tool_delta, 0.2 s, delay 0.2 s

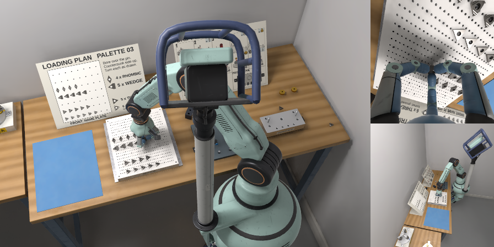R -178 1367 840, -1 100 0, -96 -1 -28, 11, tips 0 -15 132, 11 6 132, -12 6 132. Base. Camera 1409, 0 83 56, 100 1 0

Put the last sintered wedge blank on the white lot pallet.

R500500502500500500489t500503498i495497496m504497497
